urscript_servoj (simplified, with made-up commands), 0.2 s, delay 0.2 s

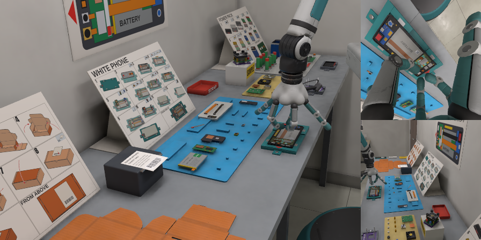R joints -36 24 129 -5 25 -25, 395 229 62, 4 -2 -100, 42 91 0, 18, tips 0 -17 133, 113 -37 129, 10 13 133, -10 13 133, -112 -36 130. Torso joints 705. Base. Camera 519 1361 576, 16 -90 -39, -99 -15 -6
servoj([-0.6198, 0.4251, 2.2484, -0.0858, 0.4434, -0.4411])
rq_move(226)
set_thumb([0.000, -0.017, 0.133])
set_index([0.113, -0.037, 0.129])
set_middle([0.010, 0.013, 0.133])
set_ring([-0.010, 0.013, 0.133])
set_little([-0.112, -0.036, 0.130])
set_torso([0.705])
set_base([0.000, 0.000, 0.0000])

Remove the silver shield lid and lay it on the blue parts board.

servoj([-0.6390, 0.4391, 2.2478, -0.0896, 0.4319, -0.5203])
set_middle([0.009, 0.013, 0.133])
set_little([-0.114, -0.037, 0.128])
